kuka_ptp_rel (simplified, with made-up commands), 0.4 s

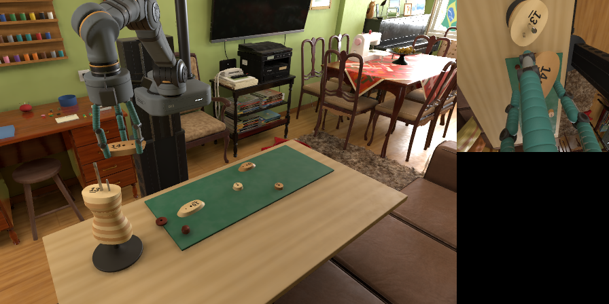R joints 14 30 34 68 -30 98 -23, 503 -327 1156, -4 3 -100, -78 -63 1, 76. Torso joints 866. Base. Camera 1224 -502 1526, -71 51 -49, 58 81 -1

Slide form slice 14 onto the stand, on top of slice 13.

PTP_REL {A1 13.35, A2 -11.35, A3 12.17, A4 -24.32, A5 -8.97, A6 17.79, A7 6.67}
GRIP(66.1)
